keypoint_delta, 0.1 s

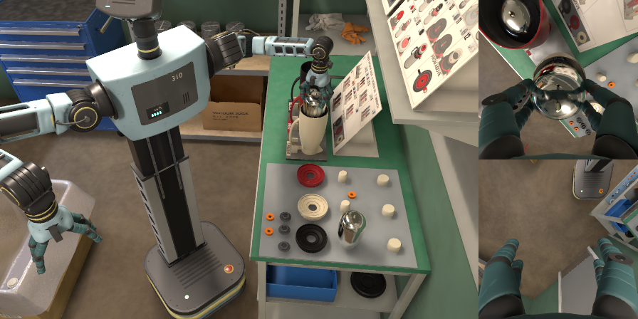R -424 788 494, 0 100 0, 81 0 58, 112, tips 19 -66 131, 19 66 131, -19 66 131, -19 -66 131. L 254 992 1263, -1 100 1, 76 1 -65, 70, tips 19 42 131, 19 -44 131, -19 -43 131, -19 43 131. Base. Camera 1284, -3 72 69, 100 4 0

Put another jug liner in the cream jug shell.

R500500500500500499499500499 L499528500491499509513500490t500474495i500543489m500542489r500458489 B500500500
